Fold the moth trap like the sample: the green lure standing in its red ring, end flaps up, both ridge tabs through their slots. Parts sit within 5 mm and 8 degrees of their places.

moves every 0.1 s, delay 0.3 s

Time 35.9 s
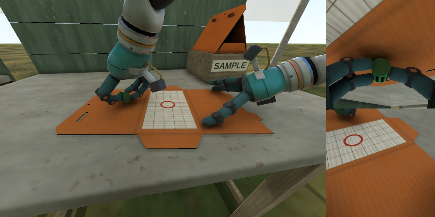C531 R530536317424553538541495591126t500399626i512602629m488603628e618520236 L474532315461587532437501422018t500518629i512482630m488483630e430449301 E500532

L509498500499490484500
L510499500499490484500
Rt500499499 L510499500499491484500e481503494
Rm500500499 L510499500499491484500e482503494
L509500500499490484500
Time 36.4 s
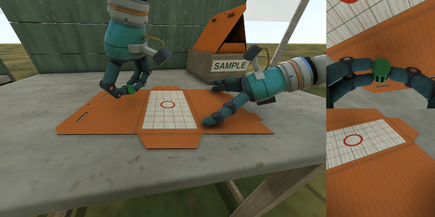C531 R530536317424553538541495591126t500398626i512602629m488603628e618520236 L479528315481595524452512413018t500518629i512482630m488483630e420448299 E500532

Rm500501499 L509501500498490484500
L509498501499490483500
L510499500499491484500
L510500500499491484500
L510500500499490484500
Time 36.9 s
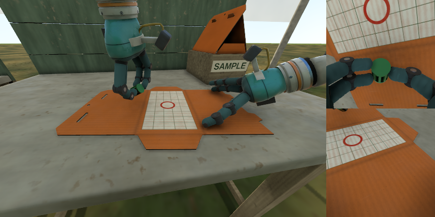C531 R530536317424553538541495591126t500398626i512602629m488601629e618520236 L485528315506598520474521406018t500518629i512482630m488483630e410452295 E500532

L509499500499490483500
L509499499499490484500
L510500499499491484500
Rm500502498 L511500500499491483500
L510500500499490484500e488514492
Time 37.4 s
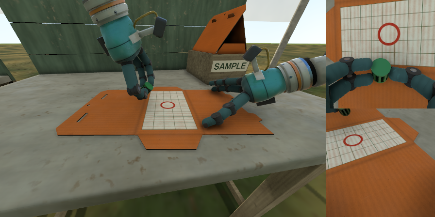C531 R530536317424553538541495591126t500398626i512602629m488602629e618520236 L491527315532592522499523403018t500518629i512482630m488483630e400458291 E500532

L510500499499490484500e489515492
L510499500499490484500
L510500500499490484500
L510500500500491483500
L511500499500491483500
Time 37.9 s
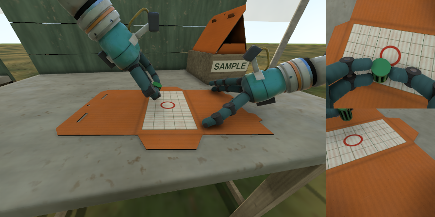C531 R530536316424553538541495591126t500398626i512602629m488602629e618520236 L497526315553580528524518405018t500518629i512482630m488483630e394466287 E500532

L510501499499490484500t500498499i500503498m500502499
L509504500499492487500
L507506500500494490500
L504507500500496494500
L502508500500498497500
